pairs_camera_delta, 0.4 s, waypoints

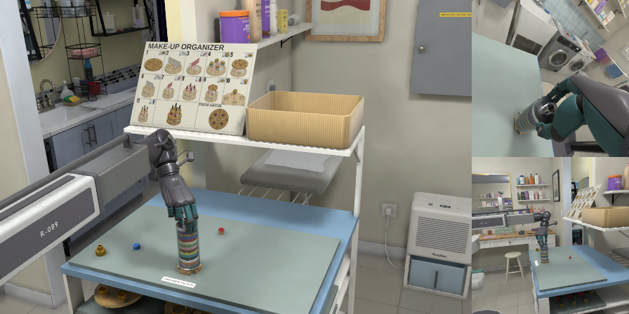R -134 180 1287, 5 93 36, 50 29 -81, 50, tips 16 14 122, 23 79 123, 6 79 123, -8 29 64, -17 31 56. Base. Camera 775, -4 -94 -35

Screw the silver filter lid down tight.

position x=+0 y=-1 z=+0 rotation rx=-0.4 ry=+2.7 rz=+1.5 grip=-15 thumb thumb_x=+1 thumb_y=+11 thumb_z=-2 index index_x=+0 index_y=-6 index_z=+0 middle middle_x=+0 middle_y=-7 middle_z=-1 ring ring_x=+0 ring_y=+0 ring_z=-2 little little_x=+0 little_y=+0 little_z=+2
